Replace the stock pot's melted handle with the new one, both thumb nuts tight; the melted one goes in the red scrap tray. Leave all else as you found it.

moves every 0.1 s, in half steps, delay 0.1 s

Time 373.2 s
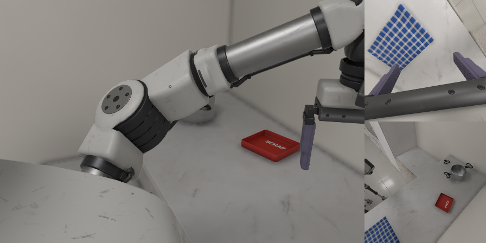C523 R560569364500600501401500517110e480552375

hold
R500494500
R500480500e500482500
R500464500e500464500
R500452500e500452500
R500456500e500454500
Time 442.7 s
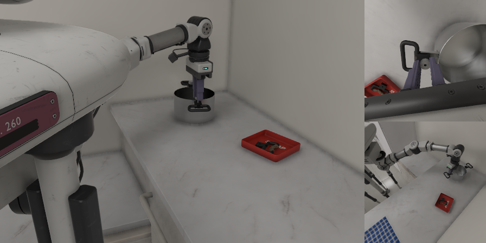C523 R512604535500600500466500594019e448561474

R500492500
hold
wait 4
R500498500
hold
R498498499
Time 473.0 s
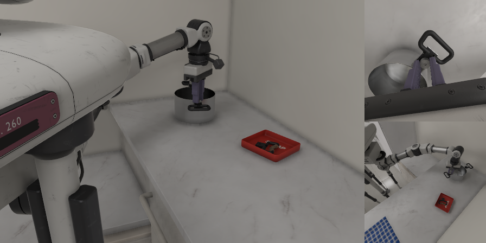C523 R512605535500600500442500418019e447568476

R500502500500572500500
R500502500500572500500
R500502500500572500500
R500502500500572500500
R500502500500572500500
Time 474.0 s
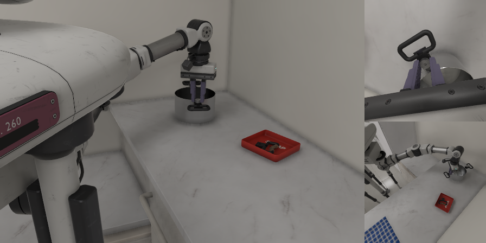C523 R512605535500600500405500531019e447569476

hold
hold
hold
hold
R500500500500516500500
R500500500500530500500
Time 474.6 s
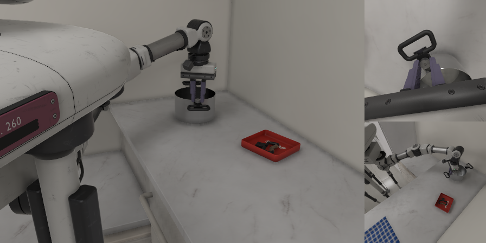C523 R512605535500600500402500522019e447569476

R500500500500526500500
hold
R500500500500504500500
hold
R500500500500502500510
R500500500500502500500
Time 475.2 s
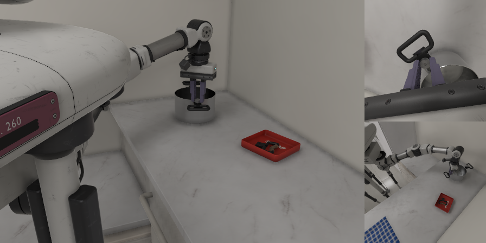C523 R512605535500600500406500535019e447569476

hold
hold
hold
hold
R500498500
R500486500
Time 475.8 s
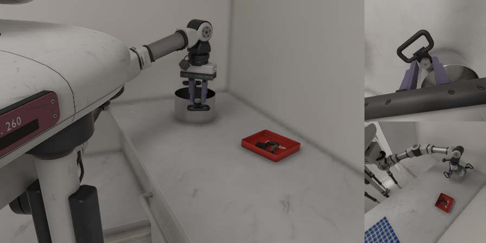C523 R512605535500600500407500536029e447569476

R500472500500500500540
R500454497500500500540
R498444493500500500536
R492438487
R488440479
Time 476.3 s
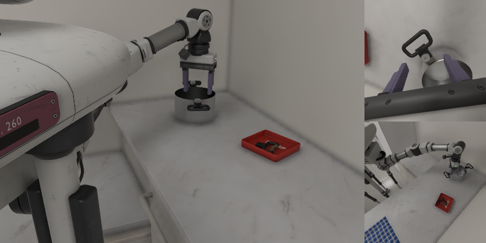C523 R512595535500600500407500536079e450565475

R484446471
R484454468
R484466471
R488478479
R494490488498500499500
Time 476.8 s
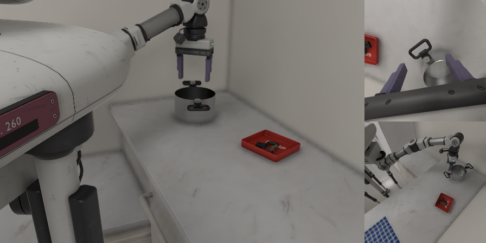C523 R508584528500600500407499536080e445558473

hold
hold
hold
hold
hold
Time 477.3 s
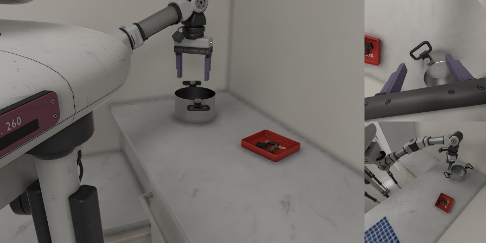C523 R508583527500600500407500536080e443558473

hold
hold
hold
hold
hold
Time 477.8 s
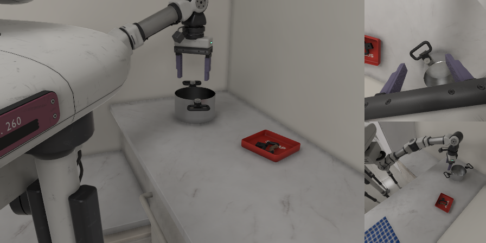C523 R508583527500600500407500536080e443558473

done
